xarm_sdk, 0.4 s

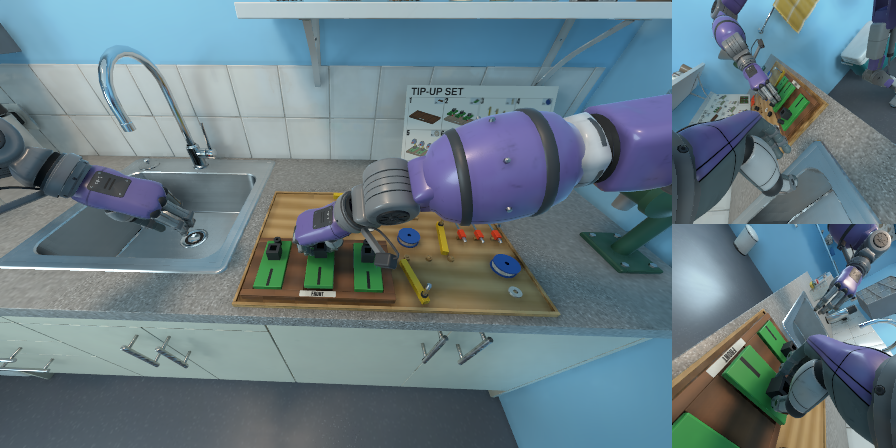R 463 47 63, 38 1 -93, 0 100 1, 21, tips 15 27 124, 24 63 126, 6 64 125, -10 43 56. L 460 333 117, 34 0 -94, -1 100 -1, 33, tips 15 -23 124, 24 -71 126, 7 -71 125, -10 -40 66. Base. Head 2 44. Camera 163 3 422, 72 3 -69, 4 -100 0
right.set_servo_cartesian([463.1, 47.0, 62.8, 179.7, 22.3, -179.8])
right.set_gripper_position(189)
right.move_thumb(14.9, 27.0, 124.4)
right.move_index(23.8, 63.1, 126.0)
right.move_middle(6.0, 63.6, 125.1)
right.move_ring(-10.0, 42.7, 55.6)
left.set_servo_cartesian([459.9, 332.6, 116.9, -179.4, 20.1, -179.0])
left.set_gripper_position(293)
left.move_thumb(15.1, -23.0, 124.2)
left.move_index(23.9, -71.0, 125.8)
left.move_middle(6.5, -71.1, 125.3)
left.move_ring(-9.9, -39.9, 65.7)
base.move(0.0, 0.0, 0.0)
head.move(2.0, 43.9)

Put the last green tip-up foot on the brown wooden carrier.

right.set_servo_cartesian([464.3, 48.5, 59.4, 179.0, 20.6, -180.0])
right.set_gripper_position(52)
right.move_thumb(16.5, 40.7, 121.1)
right.move_index(22.6, 54.7, 123.3)
right.move_middle(5.7, 57.3, 122.5)
right.move_ring(-10.0, 42.3, 55.9)
left.set_servo_cartesian([459.8, 332.7, 116.9, -179.4, 20.1, -179.0])
left.set_gripper_position(292)
left.move_thumb(15.3, -23.5, 124.3)
left.move_index(23.9, -70.2, 125.8)
left.move_middle(6.5, -71.1, 125.2)
left.move_ring(-9.9, -40.6, 65.1)
base.move(0.0, -0.1, 0.0)
